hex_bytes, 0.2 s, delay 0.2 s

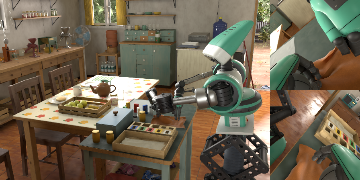R 281 745 1796, -1 100 1, -34 0 -94, 57, tips 15 11 125, 24 83 126, 6 83 125, -10 40 66, -21 39 60. L 145 748 1834, 1 100 -1, -35 0 -94, 0, tips 17 -41 123, 24 -55 124, 6 -51 125, -10 -43 56, -22 -42 51. Base. Camera 1594, -1 29 96, 100 2 0

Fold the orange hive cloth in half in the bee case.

81579A81E80080080073780B8488007F47EC8008017DF800800800800800800800800800800800800800FFF800800800800800800800800800800800800800800800800800800
